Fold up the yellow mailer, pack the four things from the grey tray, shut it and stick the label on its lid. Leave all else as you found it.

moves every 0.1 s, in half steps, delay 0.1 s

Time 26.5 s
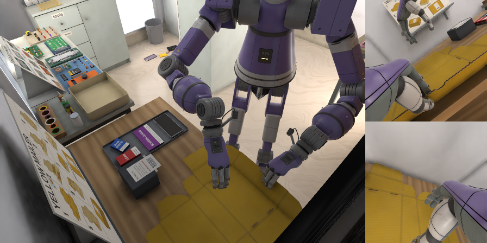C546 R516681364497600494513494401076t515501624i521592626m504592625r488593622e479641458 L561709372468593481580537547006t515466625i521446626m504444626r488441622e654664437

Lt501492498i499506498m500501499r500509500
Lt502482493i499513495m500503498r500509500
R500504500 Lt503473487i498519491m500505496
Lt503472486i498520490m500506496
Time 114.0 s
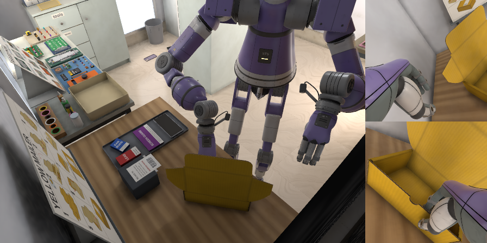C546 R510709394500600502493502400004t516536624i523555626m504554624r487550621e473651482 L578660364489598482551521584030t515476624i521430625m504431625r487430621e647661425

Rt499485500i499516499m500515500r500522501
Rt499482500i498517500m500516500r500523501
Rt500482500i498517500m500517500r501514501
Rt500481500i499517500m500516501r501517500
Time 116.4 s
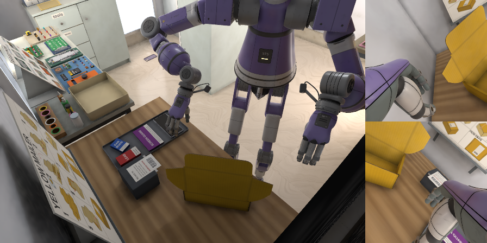C546 R481696436496600495442494419082t515498625i521595626m504595625r488596622e458625519 L578660364489598482551521584030t515476624i521430625m504431625r487430621e647661425

R442510587499534502500
R446518578500530500500
R456530560503524497500
R475540534506514492500
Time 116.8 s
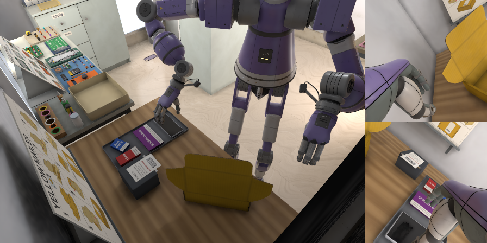C546 R469699454494600495425492435082t515498625i521595626m504595625r488596622e456609524 L578660364489598482551521584030t515476624i521430625m504431625r487430621e647661425

R490542512508504491500
R497526500505500494500
hold
hold
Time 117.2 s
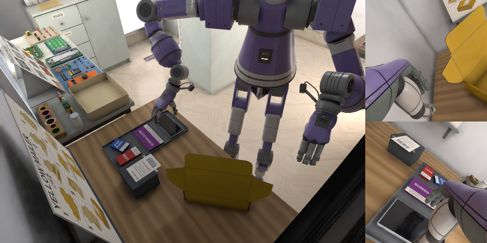C546 R465706459499600499421499439082t515498625i521595626m504595625r488596622e456610525 L578660364489598482551521584030t515476624i521430625m504431625r487430621e647661425

hold
R500518500t500499500i500501500m500501500r500501500
R501538498
R500542500
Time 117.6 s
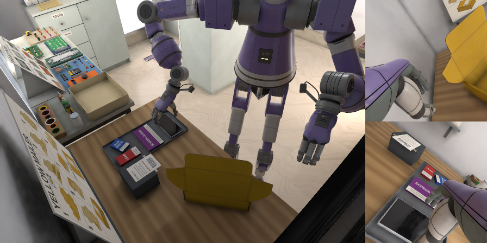C546 R465709459499600500421499439083t515498625i521596626m504596625r488596622e457611525 L578660364489598482551521584030t515476624i521430625m504431625r487430621e647661425

R498536499
R498530499
R501526498
R502514501
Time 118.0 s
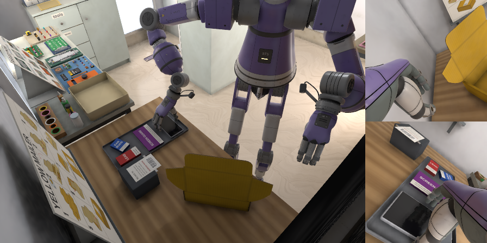C546 R465716459499600499421499439084t515497625i521596625m504596625r488597622e458619525 L578660364489598482551521584030t515476624i521430625m504431625r487430621e647661425

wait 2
Rt500502500i500498500m500497500r500498500
Rt500504500i500495500m500495500r500496500
Rr500496500
Rt500505500i500496500m500495500r500496500
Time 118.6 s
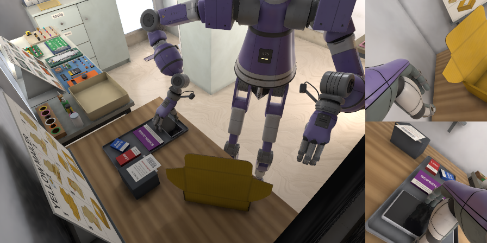C546 R465717459499600499421499439082t515497624i521594626m504595625r488595622e459620525 L578660364489598482551521584030t515476624i521430625m504431625r487430621e647661425

Rt500505500i500495500m500495500r500496500
Rt500506500m500495500r500495500
Rt500506500i500495500m500495500r500495500
Rt500506500i500501500m500495500r500495500
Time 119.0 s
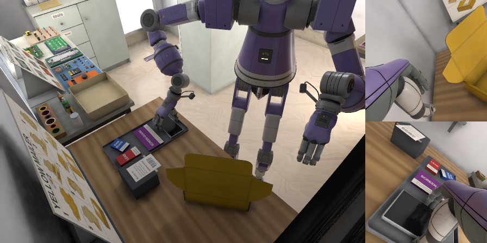C546 R465717459499600499421499439074t515500624i521588625m504590625r488589622e459620525 L578660364489598482551521584030t515476624i521430625m504431625r487430621e647661425

Rt500502500m500495500r500495500
Rt500503501i500499500m500500501r499500500
Rt500512501i500493500m500498500r500499500
Rt501523500i500488500m500496500r500498500
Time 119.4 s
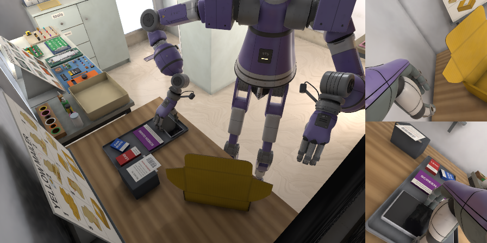C546 R465717459499600499421499439072t515500624i521589625m504587625r488586622e459620525 L578660364489598482551521584030t515476624i521430625m504431625r487430621e647661425

Rt501530498i499486499m500493499r500497500
Rt501529498r500496500
R502502501i499486499m500492499
hold
R500500503
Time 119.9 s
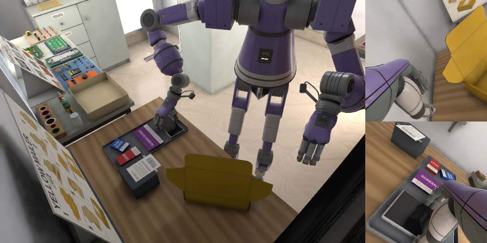C546 R466717459499600500421499439068t515503624i521587625m504587625r487586622e459620525 L578660364489598482551521584030t515476624i521430625m504431625r487430621e647661425

R499486502
R500468500
R501448498497502503500
R504438498495500506500
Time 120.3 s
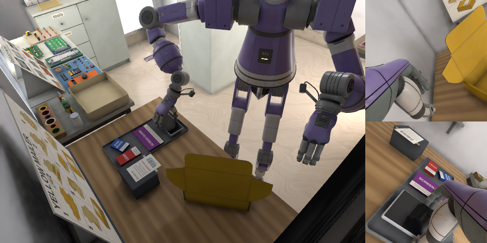C546 R466712459499600499421499439068t515503624i521587625m504587625r487586622e458617525 L577660364489598482551521584030t515476624i521430625m504431625r487430621e647661425

R513432485491492511500 L500500500
R524434468490482512500
R535448451491474508500
R542468439491470505500
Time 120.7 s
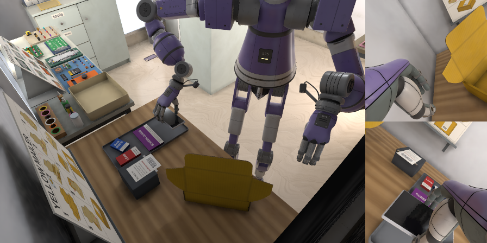C546 R469699454492599492426489433068t515503624i521587625m504587625r487586622e456609525 L577659364489598482551521584030t515476624i521430625m504431625r487430621e647661425

R546478432492468504500
R547482430495466503500
R548484426495468503500e505550478
R553486420495468503500
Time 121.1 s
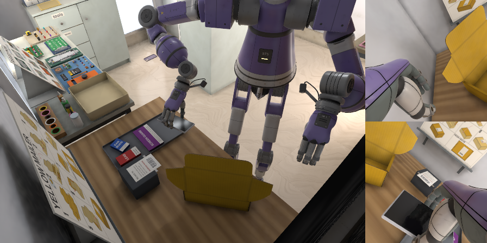C546 R479694439491599486445483418068t515503624i521587625m504587625r487586622e457616523 L577659364489598482551521584030t515476624i521430625m504431625r487430621e647661425

R554486415499470502500t499527498
R557490412500474500500
R559492409503480500500
R558498411507484498500
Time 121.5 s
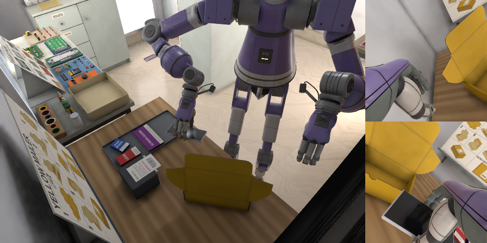C546 R491692421494598483463482409068t514503624i521586625m504587625r487586622e460631514 L577659364489598482551521584030t515476624i521430625m504431625r487430621e647661425

R558500408508488496500e532562405
R557500409508490496500e534550399
R559502406510492498500e542542395
R557504409510492498500e547532396
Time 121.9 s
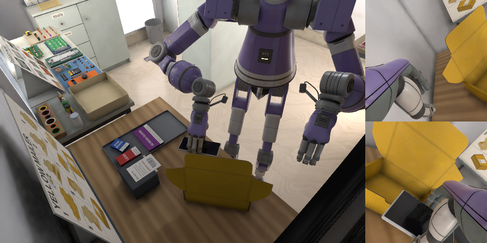C546 R503692401497599490471489405068t514503624i521586625m504587625r487586622e467645494 L577660364489598482551521584030t515476624i521430625m504431625r487430621e647661425

R555500408510494498500
R554504415510494498500
R544500430507494498500
R532500449504496498500
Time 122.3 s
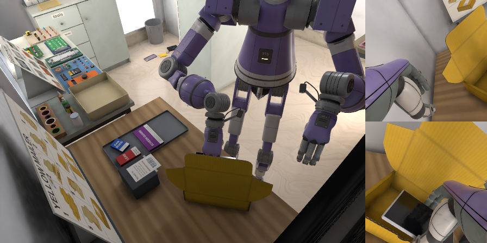C546 R515693382499600497476497403068t514503624i521586625m504587625r487586622e478651472 L577660364489598482551521584030t515476624i521430625m504431625r487430621e647661425

R516500474501498498500
R504500493
hold
hold
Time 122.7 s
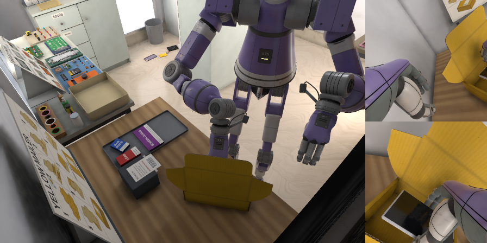C546 R518693377500600499477499403068t514503624i521586625m504587625r487586622e483651465 L577660364489598482551521584030t515476624i521430625m504431625r487430621e647661425

R500516500
R500536497
R498554496499500502500
R498564493497500500500
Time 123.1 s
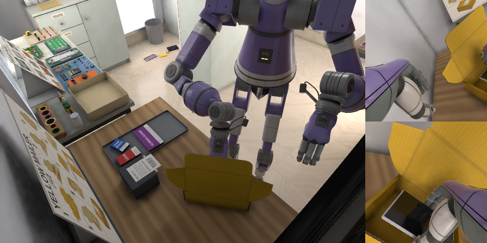C546 R518698377500600499477499403068t514503624i521586625m504587625r487586622e484652466 L577660364489598482551521584030t515476624i521430625m504431625r487430621e647661425

R498562493e513514503
R499554494e513510500
R500542497e513508500
R500532500e510508500
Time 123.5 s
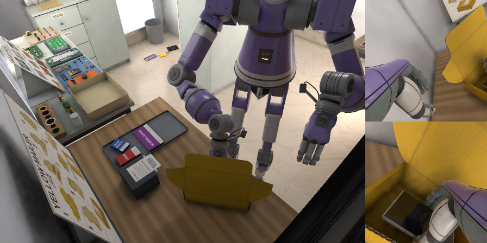C546 R518711375500600498477498403068t514503624i521586625m504587625r487586622e487655466 L577659364489598482551521584030t515476624i521430625m504431625r487430621e647661425

R500524500502500501500
R500522500503500500500
R500510500
R500504500
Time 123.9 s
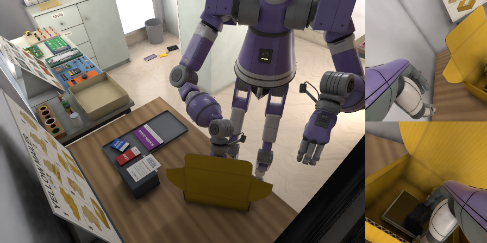C546 R518716375500600499477499403068t514503624i521586625m504587625r487586622e489657466 L577660364489598482551521584030t515476624i521430625m504431625r487430621e647661425

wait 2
Rt501521499i500489500m500494500r501497500
Rt500507500i500496500m500498500r500499500
Rt500499500i500501500m500501500r500501500
Rt500499500i500501500m500501500
Rt500499500i500502500m500502500r500502500
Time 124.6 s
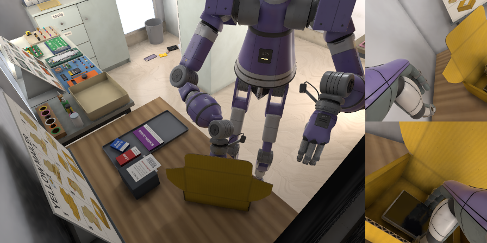C546 R518717375500600499477499403072t514501624i521588625m504588625r487587622e489657466 L577660364489598482551521584030t515476624i521430625m504431625r487430621e647661425

Rt500498500i500502500m500503500r500503500
Rt500495500i500507500m500507500r500508500
Rt500491500i500510500m500512500r500513500
Rt500493500i500507501
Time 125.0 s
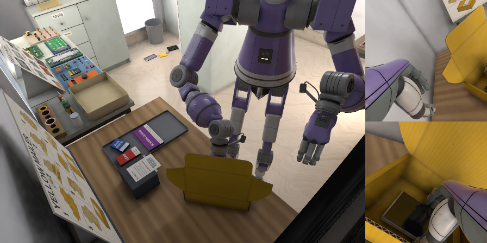C546 R518716375500600499477499403081t514497624i521593625m504593625r487593622e489657466 L577660364489598482551521584030t515476624i521430625m504431625r487430621e647661425

Rt501497500i500506500
R500498500
R500476500
R500448500
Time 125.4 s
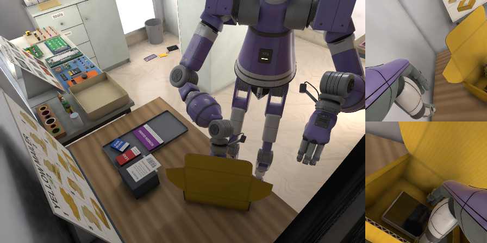C546 R518716375500600499477499403094t515492624i521601626m504601625r487601622e489657466 L577660364489598482551521584030t515476624i521430625m504431625r487430621e647661425

R500422500
R495406503500502500500
R472414524497504500500e456470516
R448434548496508502500
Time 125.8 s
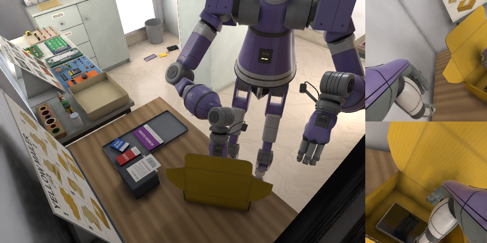C546 R517699376500600498476498403094t515492624i521601626m504601625r487602622e485653466 L578660364489598482551521584030t515476624i521430625m504431625r487430621e647661425

R426466571493512502500
R413486584492514501500
R405496590492514501500
R405498590493514502500e444454609
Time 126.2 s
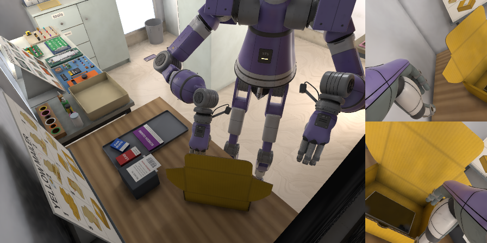C546 R500692391498600492467492406094t515492624i521601626m504601625r487602622e472649481 L577660364489598482551521584030t515476624i521430625m504431625r487430621e647661425

R406498589493516502500e450442604
R405498587493518502500e457434602
R406504586496522502500e468432593
R403508586497526500500e475426578
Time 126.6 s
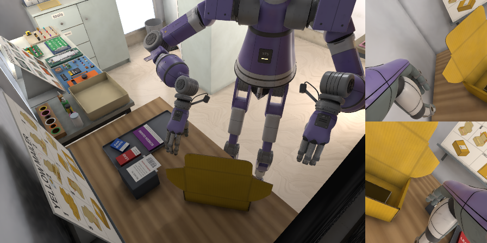C546 R480691410495599487456486411094t515492624i521601626m504601625r487602622e461637504 L577660364489598482551521584030t515476624i521430625m504431625r487430621e647661425

R406512583500530500500e480424562
R408516580503532500500
R409516576503534500500
R412522573506536499500
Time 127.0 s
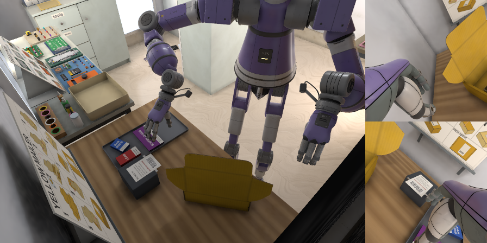C546 R459694428493599489437487423094t515492624i521601626m504601625r487602622e457621518 L578659364489598482551521584030t515476624i521430625m504431625r487430621e647661425

R422528563508532496500
R433536553509528492500
R458544533510518490500
R480548512510508490500
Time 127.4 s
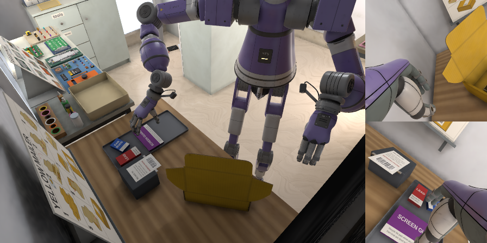C546 R444701441495600496421493438094t515492624i521601626m504601625r487602622e456613522 L577660364489598482551521584030t515476624i521430625m504431625r487430621e647661425

R497532500
R501510498503500497500
hold
R500500500
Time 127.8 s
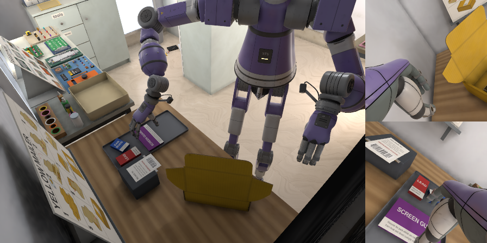C546 R443706442499600499420499440094t515492624i521601626m504601625r487602622e457617521 L577660364489598482551521584030t515476624i521430625m504431625r487430621e647661425

R500504500
R500520500
R498534499500502500500
R498540499
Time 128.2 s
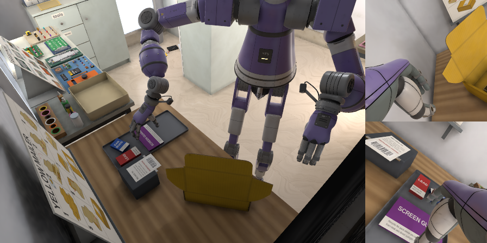C546 R443709442499600500420499440094t515492624i521601626m504601625r487602622e457619520 L577660364489598482551521584030t515476624i521430625m504431625r487430621e647661425

R500536500
R500530500
R500524500
R500514500
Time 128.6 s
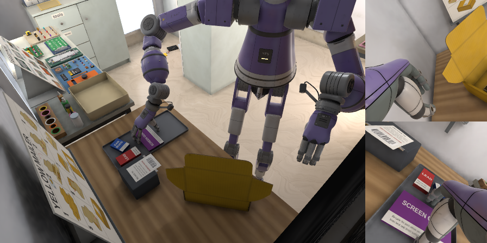C546 R443716442500600500420499440094t515492624i521601626m504601625r487602622e459625519 L577660364489598482551521584030t515476624i521430625m504431625r487430621e647661425

hold
hold
R500504500500500500500t500505500i500495500m500494500r500496500
hold
Rt500506500r500496500
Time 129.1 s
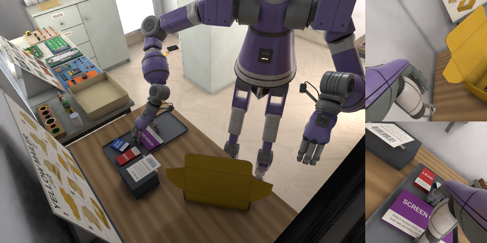C546 R443717442499600499420498440092t515493624i521600626m504601625r487601622e459627519 L578660364489598482551521584030t515476624i521430625m504431625r487430621e647661425

Rt500506501i500497500m500494501r500496500
Rt500507501i500496500m500494501r500496500
Rm500494501r500496500
Ri500496500m500495500r500496500
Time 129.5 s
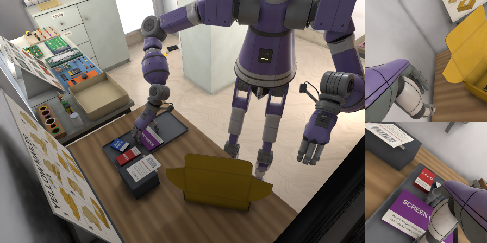C546 R443717441499600499420498440082t515497624i521593626m504596625r487594622e459627519 L578660364489598482551521584030t515476624i521430625m504431625r487430621e647661425

Rt500505500i500496500m500495500r500496500
Rt500505500i500496500m500495500r500496500
Rt500501500i500501500m500495500r500496500
Rm500495500r500496500
Rm500495501r500501500
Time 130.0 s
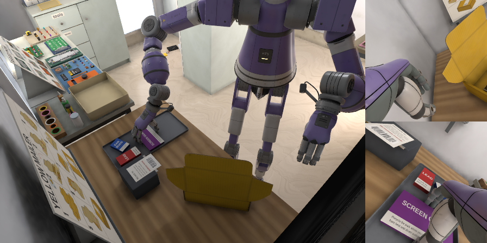C546 R442717441499600499420498440078t515498624i521591625m504592625r487590622e459626519 L578660364489598482551521584030t515476624i521430625m504431625r487430621e647661425

Rm500495501
Rt500506501i500498500m500499500r500499500
Rt500511501i500496500m500498500r500499500
Rt500515501i500494500m500496500
Rr500499500
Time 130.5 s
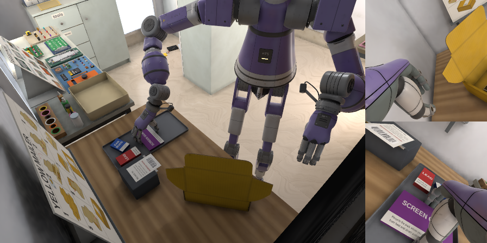C546 R443717442499600499420499440076t515499624i521590625m504591625r487590622e459627519 L578660364489598482551521584030t515476624i521430625m504431625r487430621e647661425

Ri500495500m500494500r500498500
hold
Ri500494501
R502494501
R502478501
R498458499499500502500
R500442500496500505500
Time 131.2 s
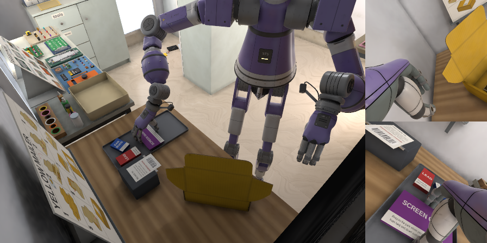C546 R443715442499600499420499440075t515500624i521590626m504590625r487589622e459625520 L577660364489598482551521584030t515476624i521430625m504431625r487430621e647661425

R511436493494496508500
R527432480491488511500
R544442469490478510500
R557460456491470508500
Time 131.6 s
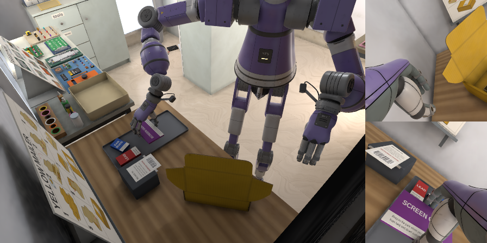C546 R445702440494600495422492437075t515500624i521590626m504590625r487589622e457616521 L577659364489598482551521584030t515476624i521430625m504431625r487430621e647661425

R562476450493468505500
R564482447495466503500
R570482443495466503500
R572484440495468503500e505540475
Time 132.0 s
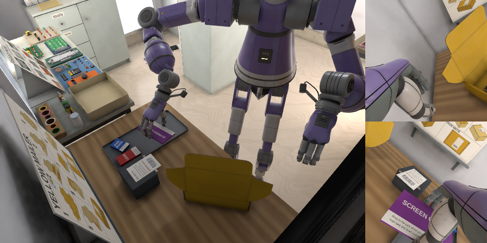C546 R458695429491599487440484422075t515500624i521590626m504590625r487589622e457619520 L577660364489598482551521584030t515476624i521430625m504431625r487430621e647661425

R577486434496470502500e506548464
R580490431500472500500
R581494430501476498500
R583498428504482498500
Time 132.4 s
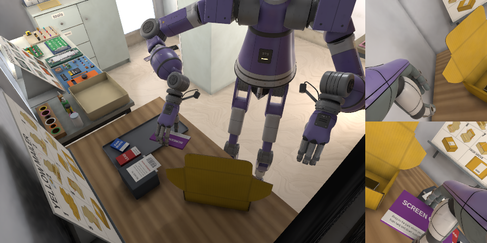C546 R474692415493598483459482411075t515500624i521590626m504590625r487589622e459630513 L577659364489598482551521584030t515476624i521430625m504431625r487430621e647661425

R583500428507486498500
R580500428510490498500e535552410
R584504426510492498500e542546402
R584504426510492498500e546540400
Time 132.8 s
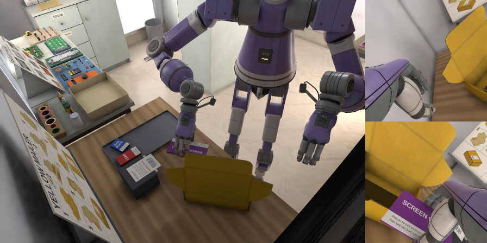C546 R492692400496599488469487406075t515500624i521590626m504590625r487589622e465643496 L577659364489598482551521584030t515476624i521430625m504431625r487430621e647661425

R583506428511492496500e552534403
R580502428511492496500e555522405
R572502435508494496500e553512417
R558504449507496498500
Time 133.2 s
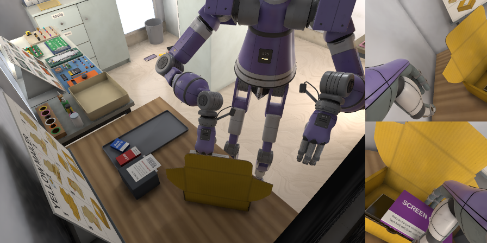C546 R510693384499600496475496403075t515500624i521590626m504590625r487589622e476650474 L577659364489598482551521584030t515476624i521430625m504431625r487430621e647661425

R535502470
R515500489500498500500
hold
hold
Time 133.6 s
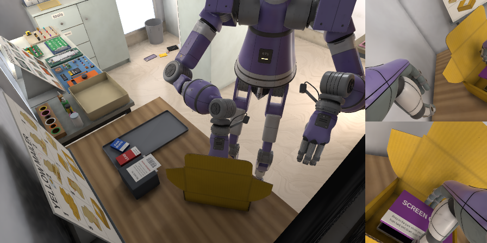C546 R519693377499600499477499403075t515500624i521590626m504590625r487589622e483651465 L578660364489598482551521584030t515476624i521430625m504431625r487430621e647661425

hold
R500522497
R499546494
R498566493497500500500
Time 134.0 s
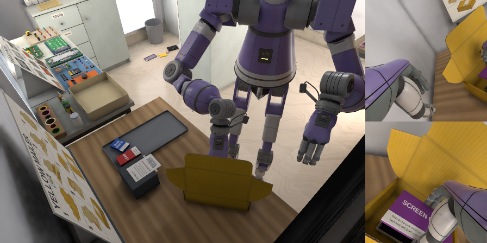C546 R518695377500600499477499403075t515500624i521590626m504590625r487589622e483652465 L577659364489598482551521584030t515476624i521430625m504431625r487430621e647661425

R498572493
R498562496
R500546497500500500500
R498532499
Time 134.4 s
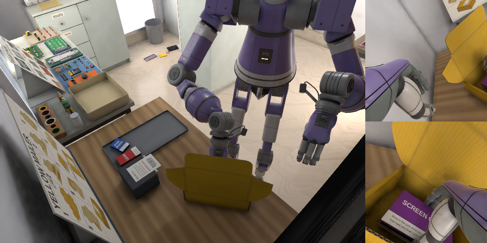C546 R518709376500600498477498403075t515500624i521590626m504590625r487589622e487656467 L577660364489598482551521584030t515476624i521430625m504431625r487430621e647661425

R500526500501500498500
R500516500
hold
hold
